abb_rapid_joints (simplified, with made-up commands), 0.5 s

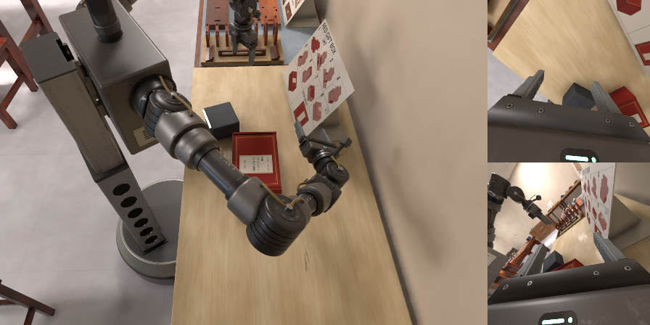R joints 64 84 -96 103 11 46 -82, 479 -371 216, 41 91 -11, 78 -40 -48, 90. L joints 113 8 -112 98 -68 21 5, 508 66 209, -1 0 -100, 10 -100 0, 90. Torso joints 715. Base. Camera -84 -846 1028, 31 48 -82, 84 -55 0
T_ROB_R: MoveAbsJ [63.6,84.0,-95.5,103.5,10.9,46.2,-82.1], v10, fine, tool0;
T_ROB_R: g_MoveTo 90.5;
T_ROB_L: MoveAbsJ [113.5,7.6,-112.1,98.2,-68.1,20.7,5.5], v10, fine, tool0;
T_ROB_L: g_MoveTo 90.2;
Set_torso [715.0];
Set_base [0.0,0.0,0.0];

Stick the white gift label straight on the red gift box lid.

Stop;
